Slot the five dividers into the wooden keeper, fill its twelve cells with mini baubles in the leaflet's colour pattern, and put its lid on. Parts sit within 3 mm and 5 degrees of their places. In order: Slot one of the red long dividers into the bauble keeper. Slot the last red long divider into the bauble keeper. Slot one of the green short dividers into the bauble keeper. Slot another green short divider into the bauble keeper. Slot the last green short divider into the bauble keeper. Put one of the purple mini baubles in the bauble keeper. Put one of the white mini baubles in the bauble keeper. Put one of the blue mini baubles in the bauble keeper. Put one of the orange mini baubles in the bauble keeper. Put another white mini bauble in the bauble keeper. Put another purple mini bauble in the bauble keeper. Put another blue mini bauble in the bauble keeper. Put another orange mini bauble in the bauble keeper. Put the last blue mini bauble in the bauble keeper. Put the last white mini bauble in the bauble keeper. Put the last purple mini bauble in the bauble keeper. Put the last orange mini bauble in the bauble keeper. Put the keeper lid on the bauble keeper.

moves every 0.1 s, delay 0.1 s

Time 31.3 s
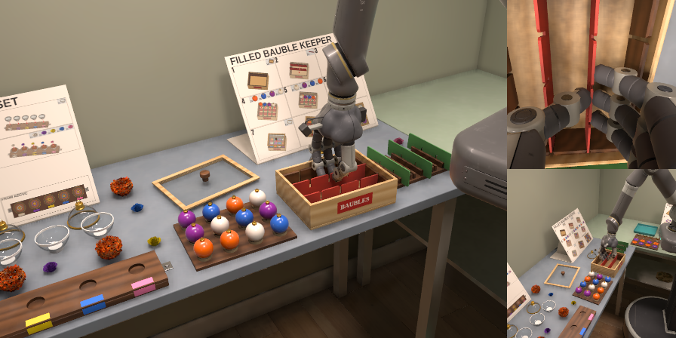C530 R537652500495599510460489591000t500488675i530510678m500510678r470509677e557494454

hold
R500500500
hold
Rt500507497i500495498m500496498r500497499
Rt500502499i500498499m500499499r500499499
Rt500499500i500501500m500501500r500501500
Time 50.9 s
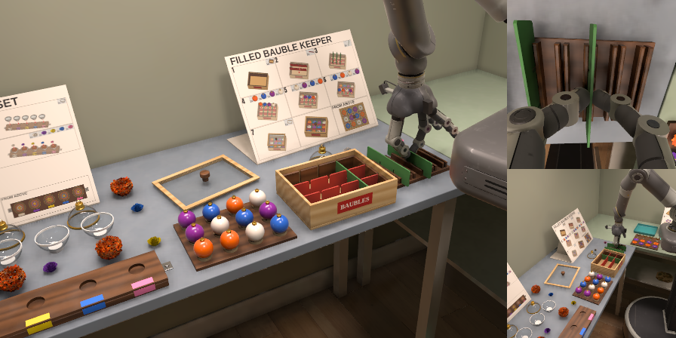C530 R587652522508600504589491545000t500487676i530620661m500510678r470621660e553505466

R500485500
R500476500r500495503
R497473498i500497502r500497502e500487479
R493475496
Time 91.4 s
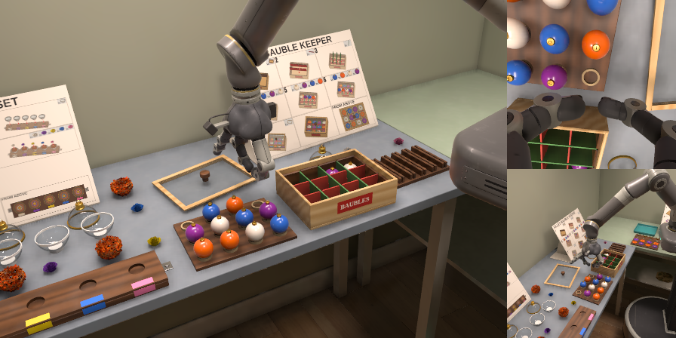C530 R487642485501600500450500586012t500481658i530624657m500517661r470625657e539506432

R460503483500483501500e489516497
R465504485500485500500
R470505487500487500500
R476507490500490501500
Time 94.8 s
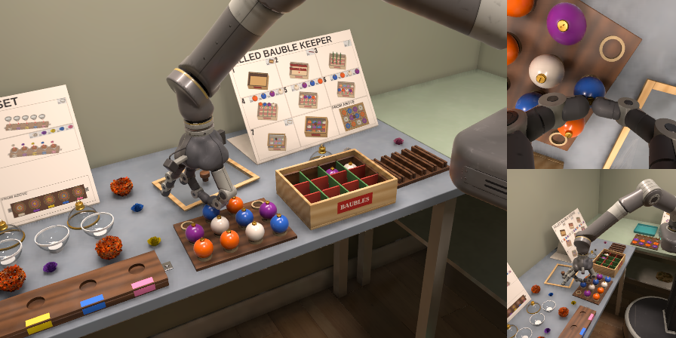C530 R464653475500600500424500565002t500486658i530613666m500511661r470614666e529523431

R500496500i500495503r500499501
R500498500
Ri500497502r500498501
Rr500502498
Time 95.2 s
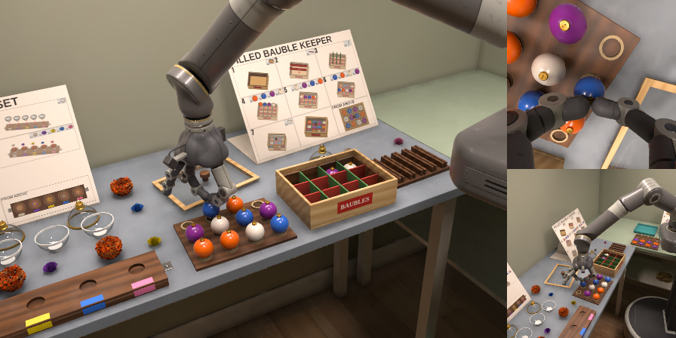C530 R464651475500600500424500565002t500486658i530607670m500511661r470611668e529522431

hold
R500497500r500499501
R500493500r500495503
R504485501499498500500
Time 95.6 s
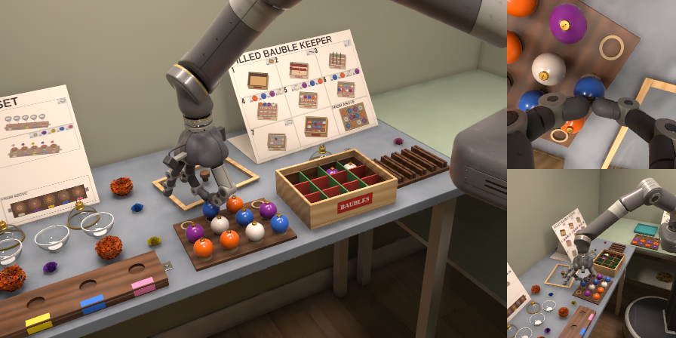C530 R464651475500600500424500565002t500486658i530606671m500511661r470613667e530521431

R509477504499496500500r500499500
R519474509500492500500r500498501
R532477514500487500500
R541482517500484500500e522470510
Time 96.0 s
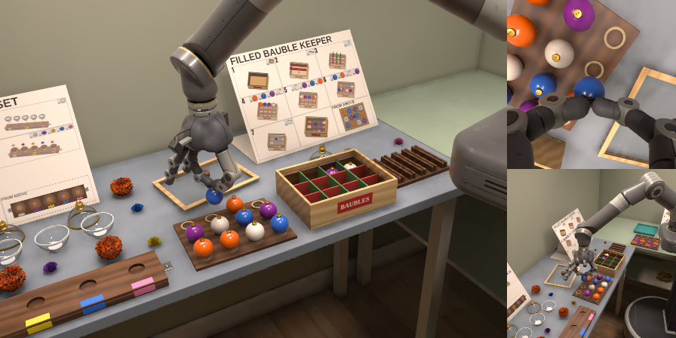C530 R469642477500600500420500560002t500486659i530606671m500511661r470608669e534514432

R544487519500482499500
R544492519500482499500
R544495519499483499500
R545497519499483499500
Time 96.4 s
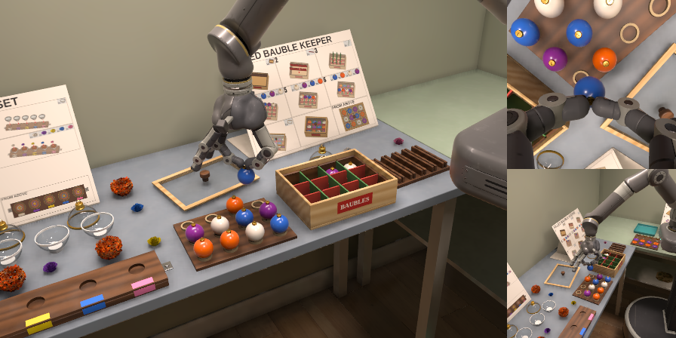C530 R487636485499600500407499536002t500486658i530606671m500511661r470606671e544501438

R545499519500482499500
R544502518500482499500
R542504519500483499500
R539506518500485500500e515494516
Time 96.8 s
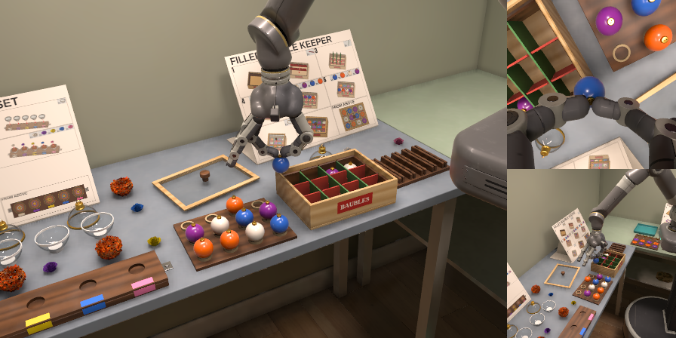C530 R507636494500600500400500509002t500486658i530605671m500511661r470606671e554494447

R534509514500487500500
R527511511500489499500
R518514508500493499500
R510514505500496500500
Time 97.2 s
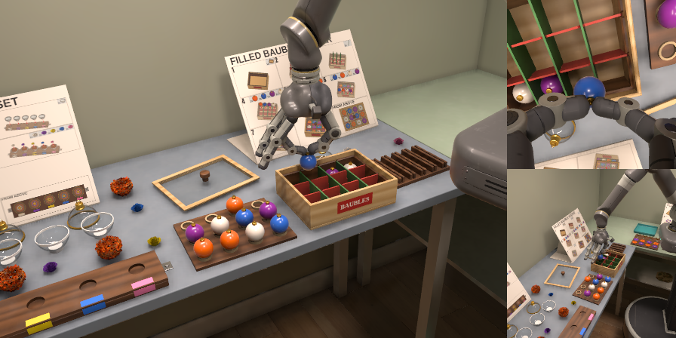C530 R522639501500600500401500488002t500486658i530605671m500511661r470606671e560492455

R504510502
R501506500
hold
R500500500
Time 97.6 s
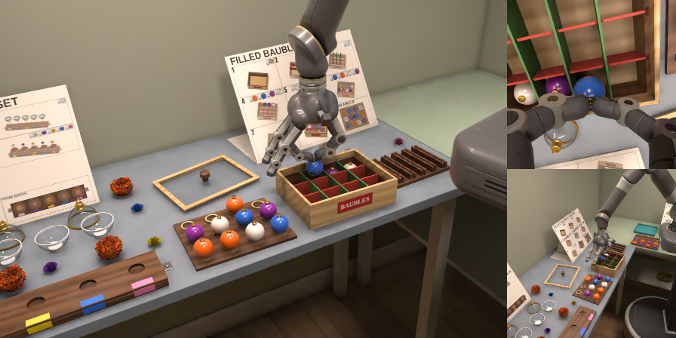C530 R525644502500600500401500485002t500486658i530605671m500511661r470606671e559494458

hold
hold
R500502500
R500506500500501502500
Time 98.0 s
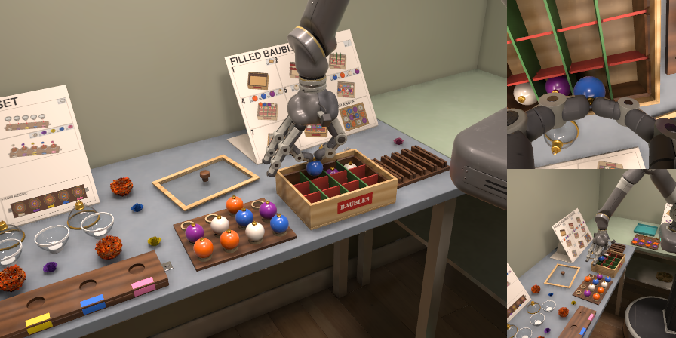C530 R525645502500600500401500485002t500486658i530605671m500511661r470606671e559494458

R501510500500501503500
R501513501500501504500
R500513500
R501512500
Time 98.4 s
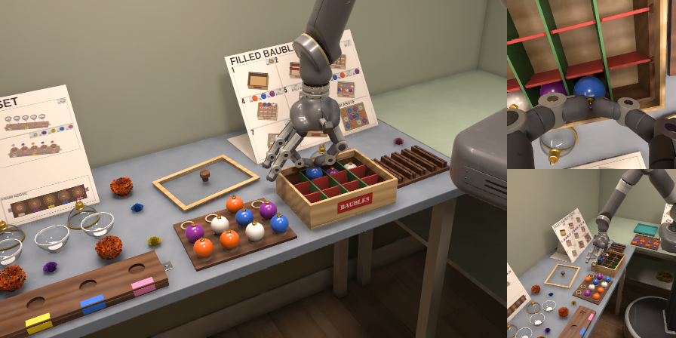C530 R525649502496600500401496486002t500486658i530605671m500511661r470606671e560495462

R500508499
R500504500
hold
hold
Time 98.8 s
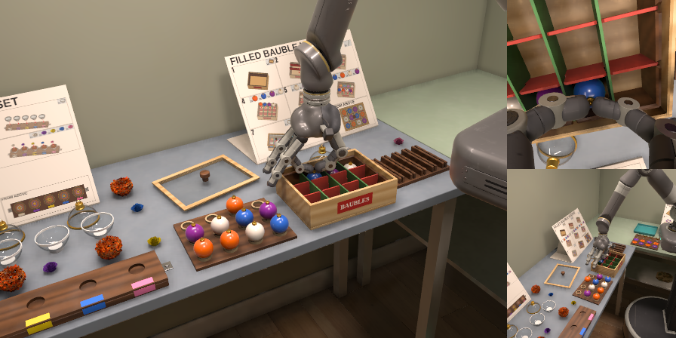C530 R525652502496600500401496486002t500486658i530605671m500511661r470606671e559498464

R500500500
hold
Rt500503498m500496498
Rt500501499m500499499
Rt500499500m500501500
Rt500497500m500502500
Rt500496500m500504500
Rt500496500i500508495m500506500r500508495
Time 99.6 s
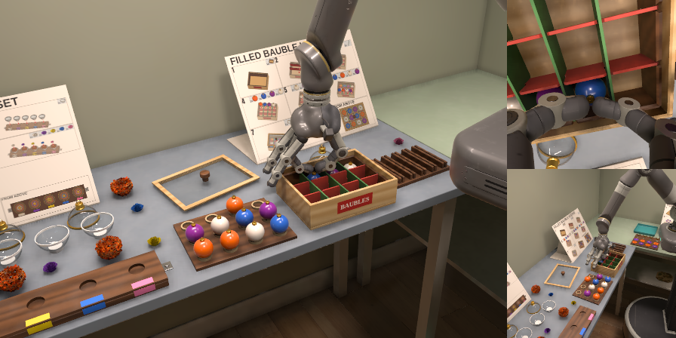C530 R525652502496600500401496486003t500485658i530605671m500511661r470606671e559498464

Ri500513491r500513491
Ri500514490m500503499r500514490
Ri500511491r500511491
Ri500508494r500507494
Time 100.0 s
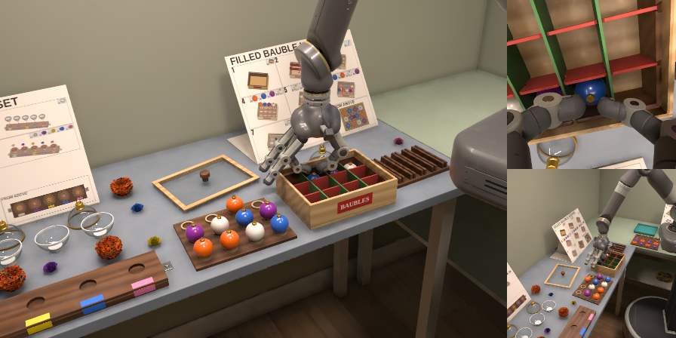C530 R525652502496600500401496486012t500481658i530616664m500517661r470617663e559498464

hold
hold
R500496500i500501499r500501499
R499491500r500501499
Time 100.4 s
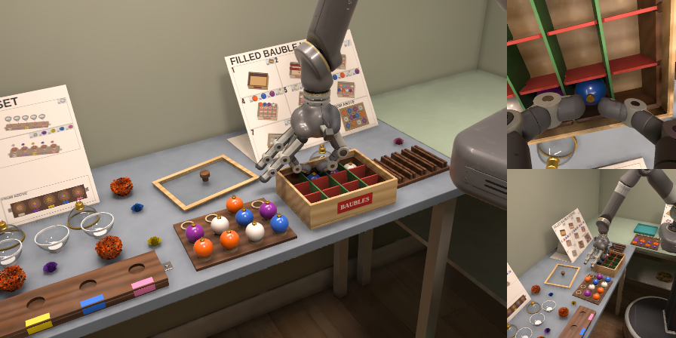C530 R525652502496600500401496486013t500481658i530623658m500517660r470624658e559497464

R497488499
R493487497499502500500
R483488493499505499500
R473490488500508499500
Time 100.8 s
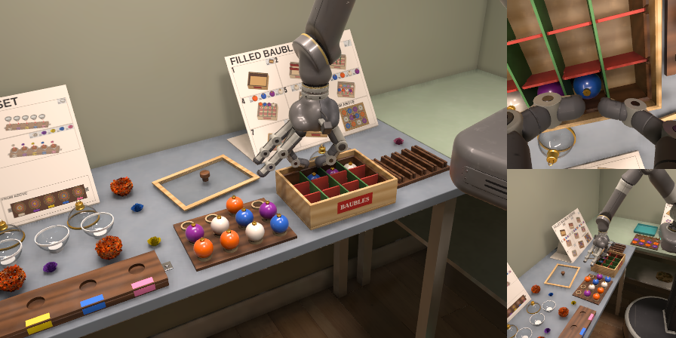C530 R523648501496600499401496487013t500481658i530623658m500517660r470624657e560495461

R463492483501511499500
R457493481500513499500
R454494480500513499500e475512472
R454496480500513499500
